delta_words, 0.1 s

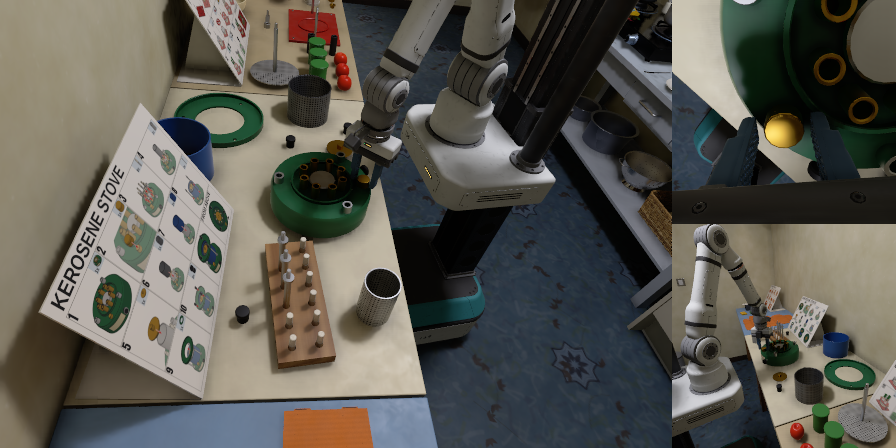R 146 636 732, -1 100 0, -85 -1 53, 39. Base. Camera 722, 9 73 67, 99 -13 0

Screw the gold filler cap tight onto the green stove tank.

R up 3
